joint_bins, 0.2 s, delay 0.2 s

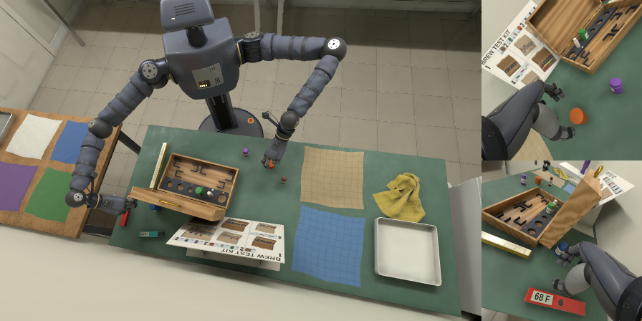R joints 64 63 -54 50 112 -93 -71, 519 -502 889, -18 11 -98, 51 86 0, 28, tips 15 25 124, 24 69 125, 7 68 125, -10 40 66, -21 39 60. L joints 112 58 -122 116 90 -36 8, 498 178 910, 0 0 -100, -66 75 0, 66, tips 15 -6 124, 24 -88 126, 6 -88 125, -10 -40 66, -21 -39 60. Torso joints 634. Base. Camera 887 46 1960, -36 0 -93, 24 97 -10

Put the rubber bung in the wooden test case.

128 128 128 128 128 128 128 76 128 128 128 128 128 128 128 128 128 128 128 128 128 128 128 120 126 126 126 118 135 132 143 128 128 128 128 128 128 128 129 128 128 129 128 129 128 128 128 128 128 128
